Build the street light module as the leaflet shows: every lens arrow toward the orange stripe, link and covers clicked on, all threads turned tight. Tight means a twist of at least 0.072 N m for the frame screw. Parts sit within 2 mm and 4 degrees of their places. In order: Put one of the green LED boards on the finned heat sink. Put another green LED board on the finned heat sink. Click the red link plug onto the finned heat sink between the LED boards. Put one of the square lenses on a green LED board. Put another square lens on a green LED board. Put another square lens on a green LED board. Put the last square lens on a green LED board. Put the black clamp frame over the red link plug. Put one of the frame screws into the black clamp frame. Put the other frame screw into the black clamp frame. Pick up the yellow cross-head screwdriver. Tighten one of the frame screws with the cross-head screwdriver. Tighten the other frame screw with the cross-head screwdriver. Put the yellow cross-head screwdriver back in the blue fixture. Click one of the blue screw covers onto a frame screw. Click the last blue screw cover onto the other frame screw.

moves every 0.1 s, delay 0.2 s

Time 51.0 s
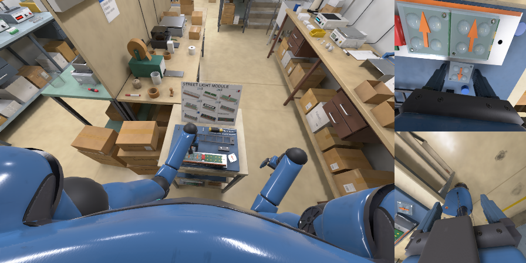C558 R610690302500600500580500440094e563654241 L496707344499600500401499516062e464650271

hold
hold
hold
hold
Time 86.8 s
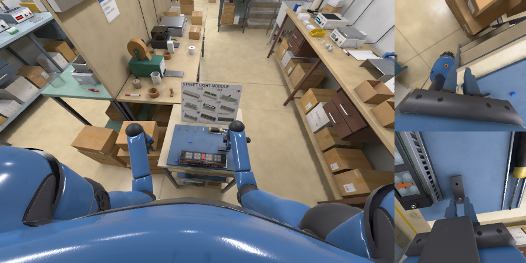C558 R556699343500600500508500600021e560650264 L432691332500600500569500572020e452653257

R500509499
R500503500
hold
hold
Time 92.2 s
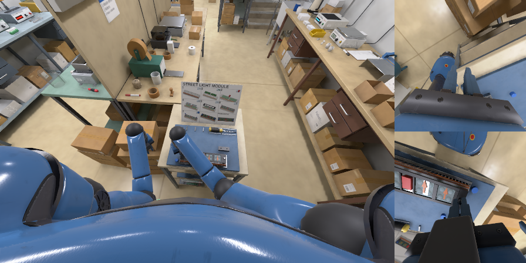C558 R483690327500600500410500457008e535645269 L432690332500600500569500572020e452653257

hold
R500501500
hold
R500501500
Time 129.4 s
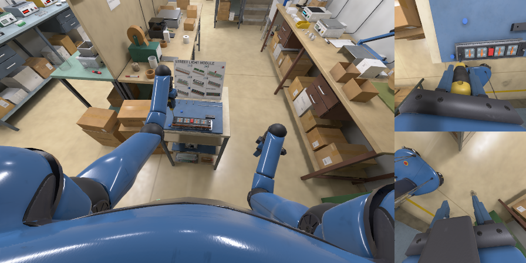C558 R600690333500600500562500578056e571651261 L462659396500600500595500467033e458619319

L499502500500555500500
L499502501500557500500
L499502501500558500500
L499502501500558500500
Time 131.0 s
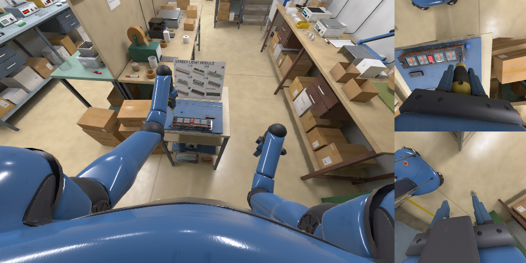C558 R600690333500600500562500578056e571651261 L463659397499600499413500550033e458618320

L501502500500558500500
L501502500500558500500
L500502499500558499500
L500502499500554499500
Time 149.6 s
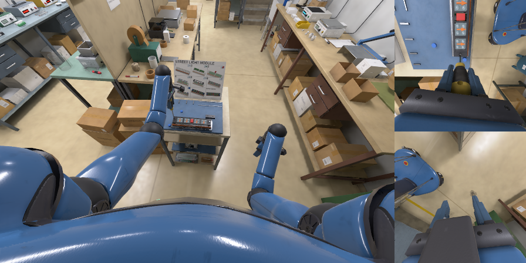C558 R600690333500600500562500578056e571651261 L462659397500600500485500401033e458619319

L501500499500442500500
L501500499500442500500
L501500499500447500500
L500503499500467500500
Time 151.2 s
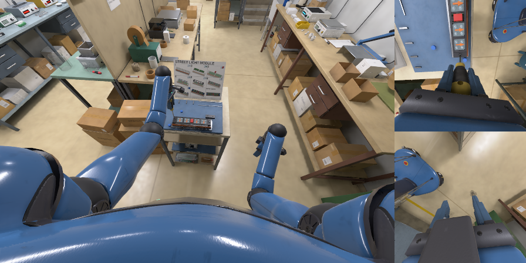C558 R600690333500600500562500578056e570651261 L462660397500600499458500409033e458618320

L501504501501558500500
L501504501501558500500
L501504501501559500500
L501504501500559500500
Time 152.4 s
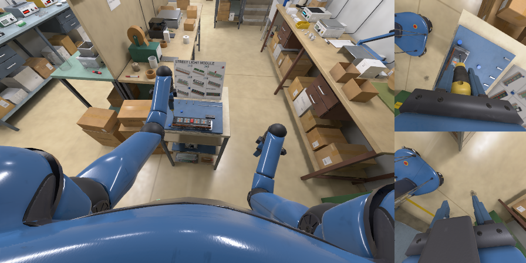C558 R600690333500600500562500578056e571651261 L463660397499600500493500600033e459619320

hold
L500504500500503499500
hold
hold
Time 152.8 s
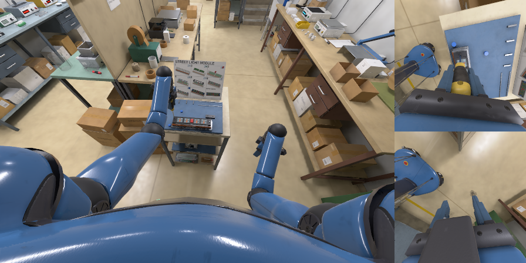C558 R600690333500600500562500578056e571651261 L463660397499600500543500590033e459619319

L501501500
L501497500500497500500
L501497501500476499500
L501497501500454499500
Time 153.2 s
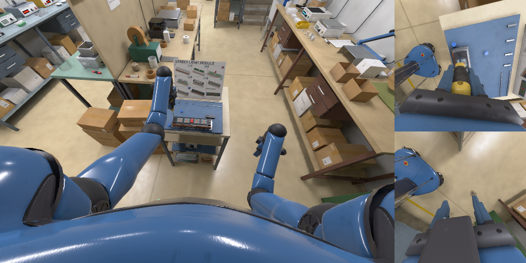C558 R600690333500600500562500578056e571651261 L463660397499600500543500590033e459619319

L501498501501445500500
L500499500501443500500
L499500500500443499500
L499500501500443499500
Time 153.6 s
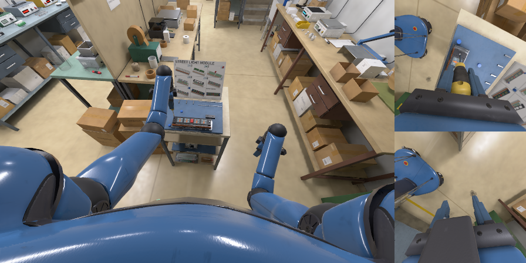C558 R600690333500600500562500578056e571651261 L463659397499600500476500597033e459619319

L499499501500442500500
L499499500500442500500
L499500500500443500500
L499500500500443500500
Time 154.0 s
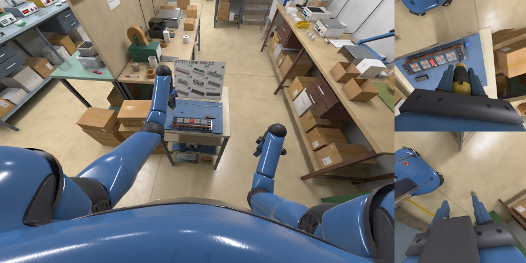C558 R600690333500600500562500578056e571651261 L463659397500600500410500543033e458618319

L499499500500443500500
L499499499500443500500
L499500499500443500500
L499500499500443500500
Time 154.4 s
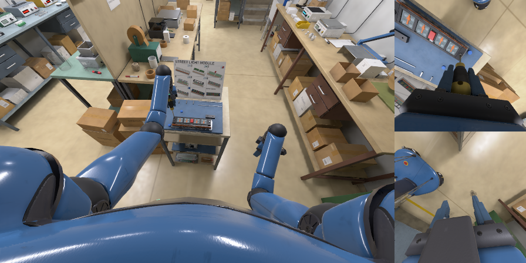C558 R600690333500600500562500578056e571651261 L462659397500600500409500458033e458618320

L499499499500442500500
L500499499501442500500
L500500498501443500500
L500499498500443500500
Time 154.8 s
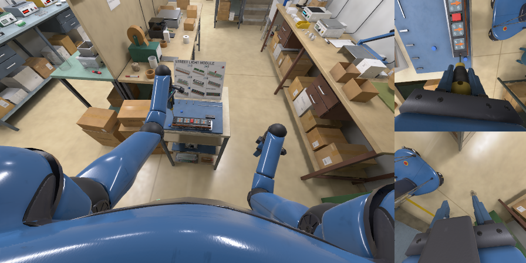C558 R600690333500600500562500578056e571651261 L462659397500600500475500403033e458618319

L500499499500443500500
L501500499500443500500
L501500499500443500500
L501500499500446500500
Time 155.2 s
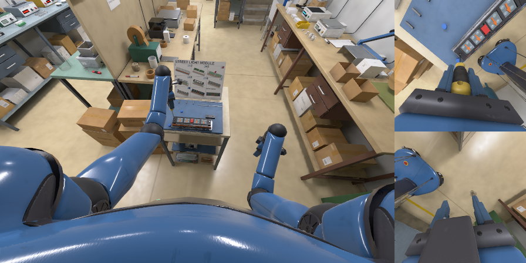C558 R600690333500600500562500578056e571651261 L462659397500600500558500419033e458619319

L500503499500467500500
L500506499500493500500
L499505500500522500500
L499505500500546500500
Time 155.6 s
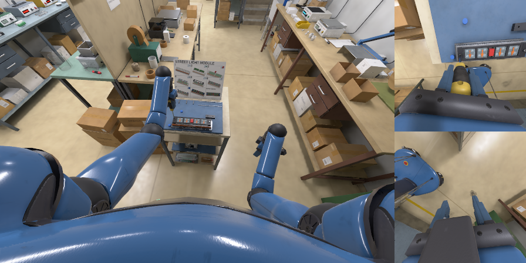C558 R600690333500600500562500578056e571651261 L463660396500600500594500467033e458619319

L499505501500556500500
L499505501499558500500
L499505502499559500500
L499505501500559500500
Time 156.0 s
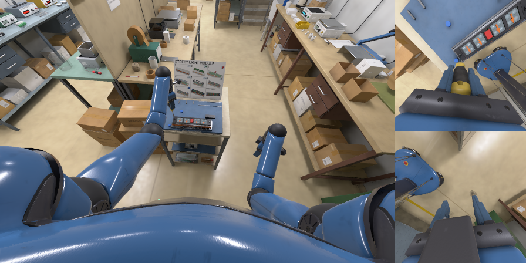C558 R600690333500600500562500578056e570651262 L462660397500600500554500416033e458619319

L499505501500559500500
L500505501500559500500
L500505502500559500500
L500505502500560500500
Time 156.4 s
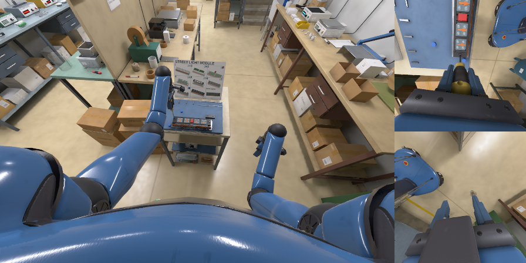C558 R600690333500600500562500578056e570651261 L462660397500600500470500405033e458619320

L500505502501560500500
L501505501501561500500
L501505501501561500500
L501505501501561500500
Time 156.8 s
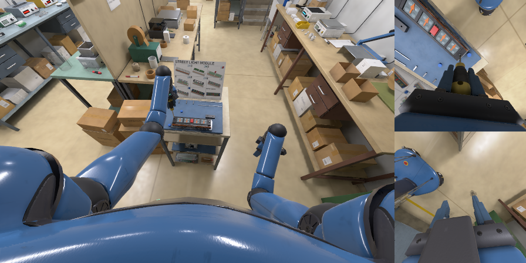C558 R600690333500600500562500578056e570651261 L462660398500600499408500461033e458618320

L501505501500561500500
L501505501500562500500
L501505500500563500500
L501505499500563500500
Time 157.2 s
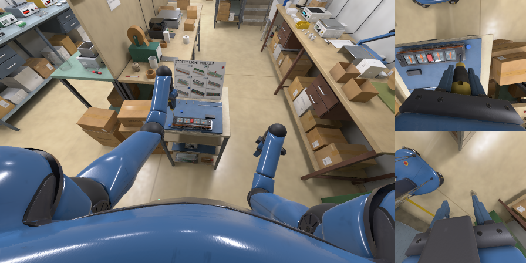C558 R600690333500600500562500578056e570651262 L463660398499600499411500545033e458618320

L500505499500562500500
L500504499500561500500
L499504499500562500500
L499504499500558501500
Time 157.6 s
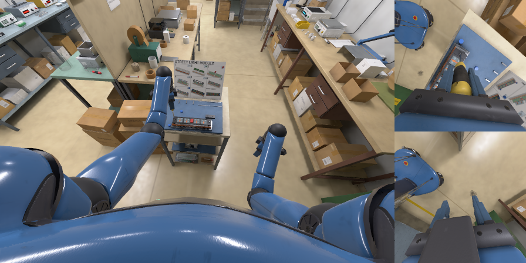C558 R600690333500600500562500578056e570651261 L463660397500600500479500598033e458619320

L499504500500537501500
L500504501500515500500
hold
hold
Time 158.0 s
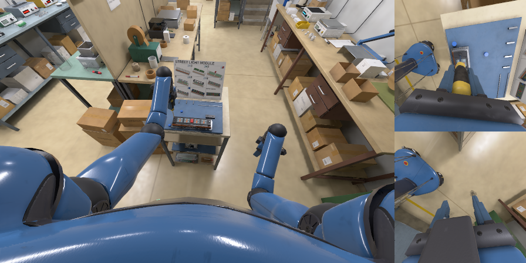C558 R600690333500600500562500578056e571651261 L463660397500600500540500592030e458619319

L501504500500498500500
L501503500500491500500
L501496500500491500500
L503490500500493499500
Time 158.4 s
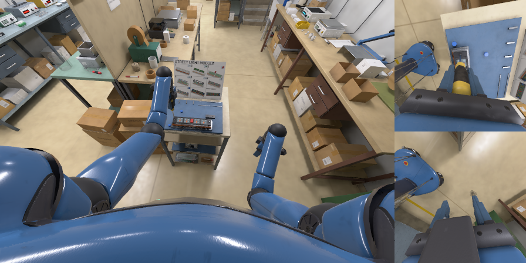C558 R600690333500600500562500578056e571651261 L463660397499600500537500593030e459619319

L508490500500485499500
L514494498500472500500
L521497497500460500500
L526498497500451500500
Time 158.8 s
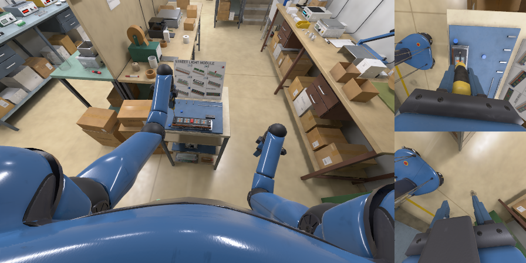C558 R600690333500600500562500578056e571651261 L466657396500600500516500599030e459619319

L528499497500447500500
L528500498500446500500
L528500498500445500500
L528499497500445500500
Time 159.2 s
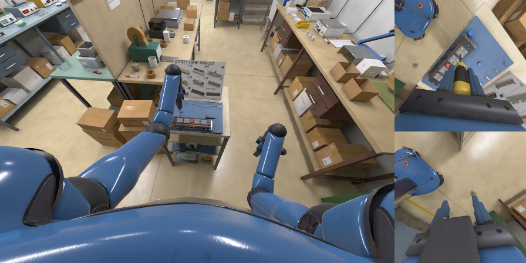C558 R600690333500600500562500578056e571651261 L477657396500600500444500583030e464618319

L528499496500446500500
L528499496500446499500
L527498497501445499500
L527498498501445500500
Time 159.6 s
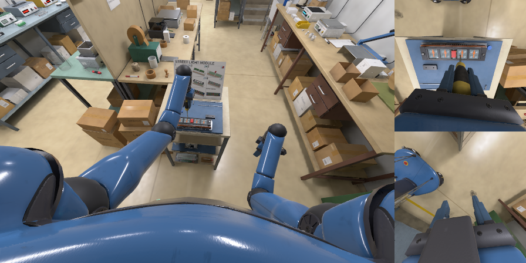C558 R600690333500600500562500578056e571651261 L490657394499600500401500514030e471617319

L528499498500445500500
L528500497500445499500
L528499497500446499500
L528499497500446500500
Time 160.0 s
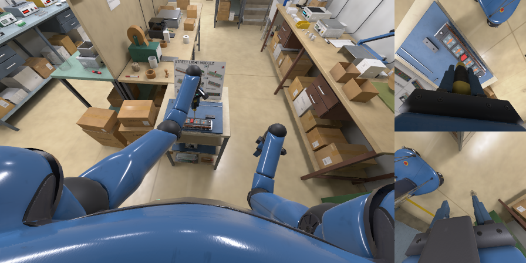C558 R600690333500600500562500578056e571651261 L502657394500600500424500436030e477614319

L527499497500445500500
L528499497500445500500
L528499497500445500500
L527498497501447500500
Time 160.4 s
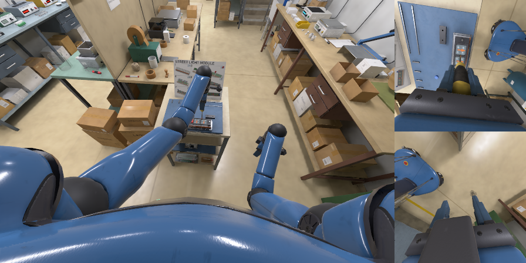C558 R600690333500600500562500578056e571651261 L514657393500600500497500400030e483610320

L522499497501455500500
L517499498500466499500
L510499499500479499500
L504499500500490500500
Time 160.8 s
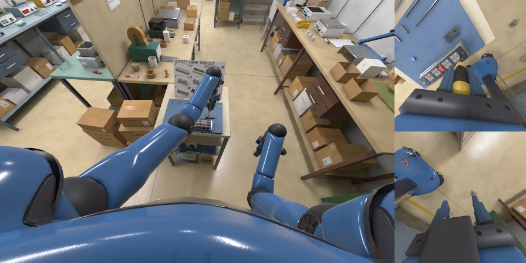C558 R600690333500600500562500578056e570651261 L525657392500600500564500423030e489605320

hold
hold
hold
hold
hold
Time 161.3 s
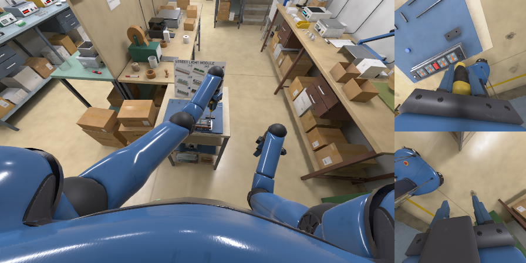C558 R600690333500600500562500578056e571651261 L527657392500600500574500433030e491603321

L500499499
L500500498
L500502498
L500504499
L500506500
L500506500
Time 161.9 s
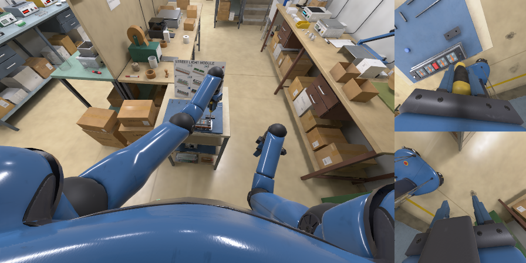C558 R600690333500600500562500578056e571651261 L527657391500600500574500433030e491603320

L500504500
L500503500501503500500
L500503500501524500500
L500503501500546500500
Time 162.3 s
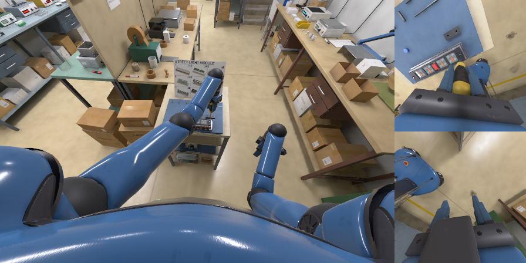C558 R600690333500600500562500578056e571651261 L527659391500600500574500433030e491603320

L500503501500556500500
L500503501500558500500
L500503501500558500500
L500502501500558500500
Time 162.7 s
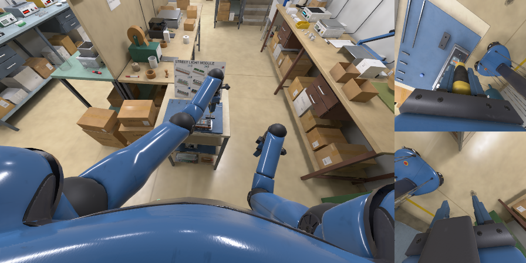C558 R600690333500600500562500578056e571651261 L527659392499600500515500401030e491603321

L500502501500558500500
L501502501500557500500
L501502501500557500500
L501502501500558500500
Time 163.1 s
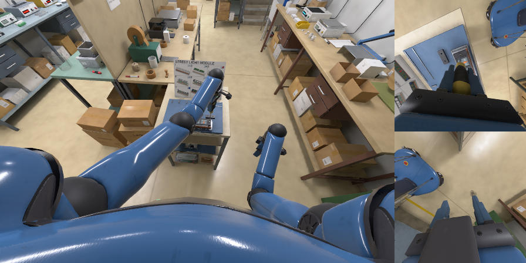C558 R600690333500600500562500578056e571651261 L527659392499600500433500426030e491603321

L501502500500558500500
L501502500500558500500
L501502500500558500500
L501502500500558500500
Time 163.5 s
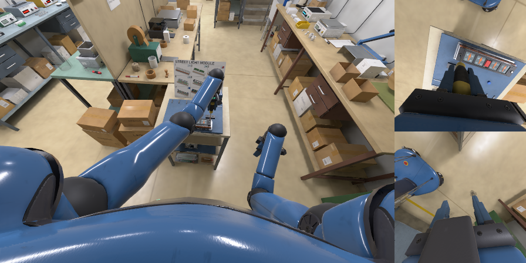C558 R600690333500600500562500578056e571651261 L528659392499600500400499504030e492602321

L500502500500558500500
L500502499500558500500
L500503499500557500500
L500503499500557500500
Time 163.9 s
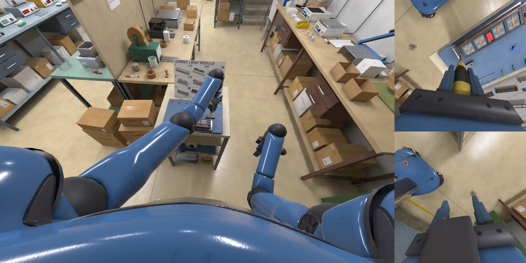C558 R600690333500600500562500578056e571651261 L528659392499600500440499580030e492603321

L500503499500558500500
L500503500500558500500
L500503500500558500500
L499503500500554500500
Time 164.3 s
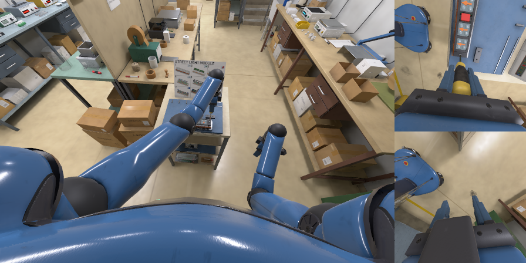C558 R600690333500600500562500578056e571651261 L528660392500600501523499597030e492604320

L500503500500533500500
L500503500500511499500
hold
hold
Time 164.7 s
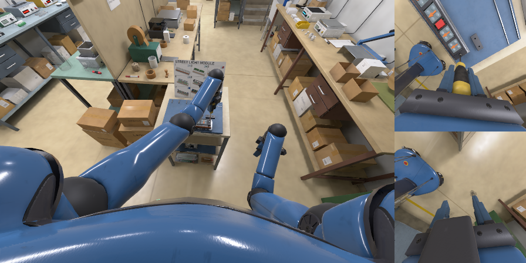C558 R600690333500600500562500578056e571651261 L528660391500600500576500565030e491604320

L500499500500500500500
L500495500500496500500
L501495500500476500500
L501497500500454500500
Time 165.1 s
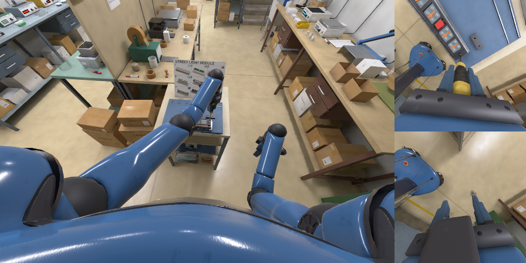C558 R600690333500600500562500578056e571651261 L528659391500600500575500566030e491604320

L501498500500445500500
L500498500500443500500
L500499500500443500500
L500500501500443500500
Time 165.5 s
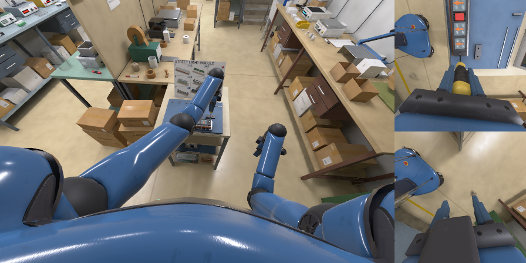C558 R600690333500600500562500578056e571651261 L528658391500600500517500599030e491604320

L500500501501443500500
L500499500501443500500
L500499500500443499500
L499499500500442499500
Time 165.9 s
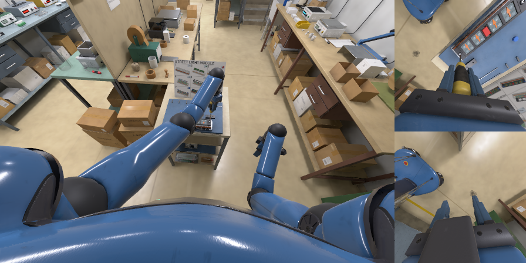C558 R600690333500600500562500578056e571651261 L528658392499600501435499576030e492603320

L499500500500442500500
L499500500500443500500
L499499500500443499500
L499499500500443499500
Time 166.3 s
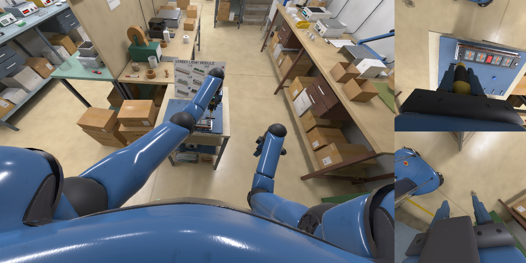C558 R600690333500600500562500578056e571651261 L528658392499600500400499498030e492602320

L499499500500443500500
L499499499500443500500
L499499499501442500500
L499500499501442500500
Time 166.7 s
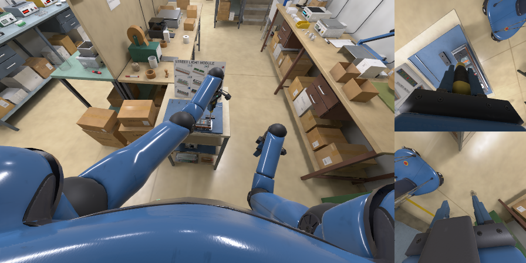C558 R600690333500600500562500578056e571651261 L527658392499600500438499422030e491602321

L500500499500443500500
L500499499500443499500
L500499499500443499500
L499501499500447500500
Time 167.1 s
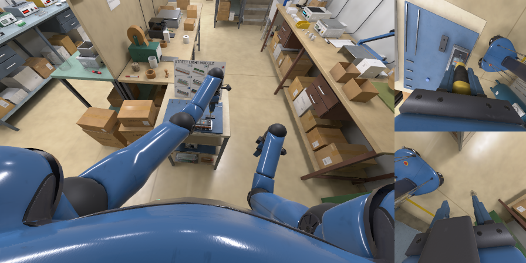C558 R600690333500600500562500578056e571651261 L527658392500600500521500402030e491603320

L500503499500467500500
L500506499500492500500
L500505500500523500500
L500502501500546500500
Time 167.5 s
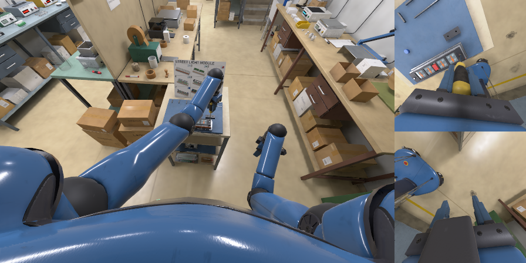C558 R600690333500600500562500578056e571651261 L527659391500600500574500433030e491604320

L500502501500556500500
L500503501500558500500
L500503501500558500500
L500503501500558500500
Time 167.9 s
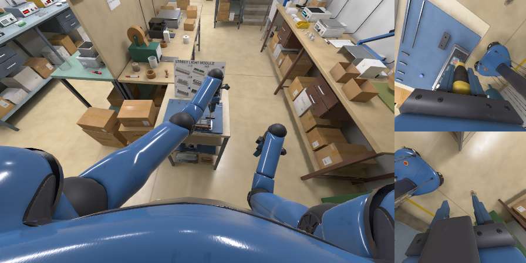C558 R600690333500600500562500578056e571651261 L527660392500600500515500401030e491603321

L500503501500559500500
L501503501500559500500
L501503501500558500500
L501503500500558500500
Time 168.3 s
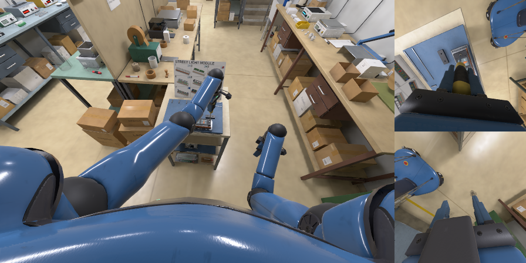C558 R600690333500600500562500578056e571651261 L527660392499600500433500426030e491602321

L501503500501558500500
L501503500501559500500
L501503500500559500500
L501503500500558500500
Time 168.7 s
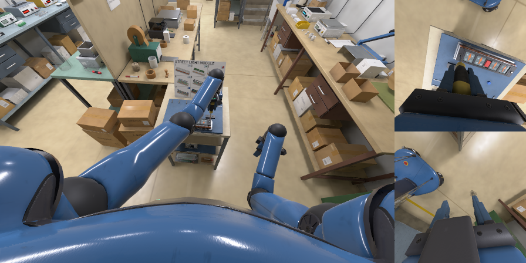C558 R600690333500600500562500578056e571651261 L528660392499600501400499504030e492603321

L500503500500558500500
L500503500500558500500
L500503500500558500500
L500503499500559500500
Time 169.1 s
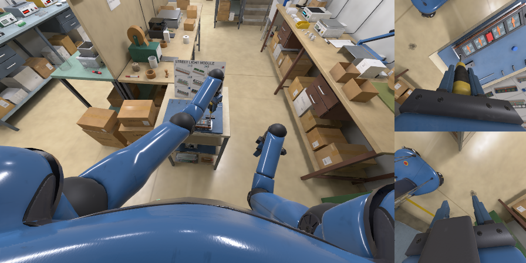C558 R600690333500600500562500578056e571651261 L528660392500600501439499579030e492603321

L500503499500559500500
L500503500500558500500
L500503500500558500500
L500503500500554500500
